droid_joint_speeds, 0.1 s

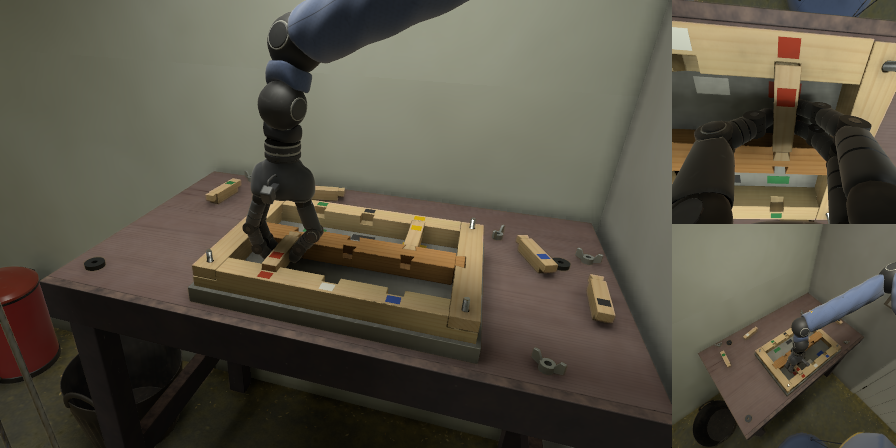R joints 82 54 -114 122 -65 -20 66, 545 -288 76, 0 2 -100, 3 100 2, 20, tips 0 -22 175, 15 21 177, -15 21 178. Torso joints 907. Base. Camera -142 -558 499, 87 22 -45, 26 -97 3

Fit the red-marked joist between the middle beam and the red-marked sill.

[-0.04, -0.02, -0.04, -0.06, 0.08, -0.04, -0.05, 0.96, 0.000, 0.000, 0.000, 0.000, 0.000, 0.000, 0.000, 0.000, 0.000, 0.009, 0.000, 0.000, 0.00]
